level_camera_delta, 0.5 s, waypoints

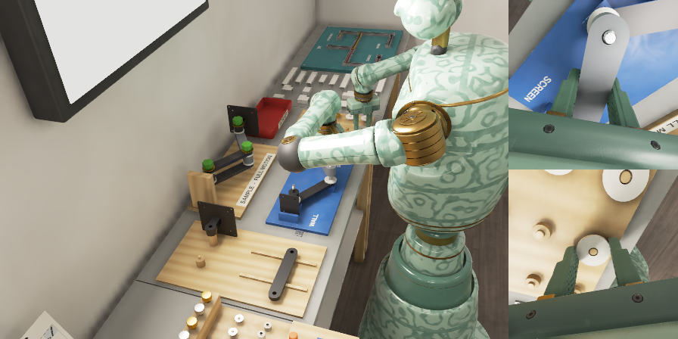R 323 998 1586, 1 100 0, 98 -1 22, 37. L 151 940 1304, -1 100 0, -98 -1 -22, 32. Base. Camera 1018, -5 59 81, 100 8 0

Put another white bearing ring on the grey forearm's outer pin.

R500500500500500500463 L500522500501500499490 B500500500
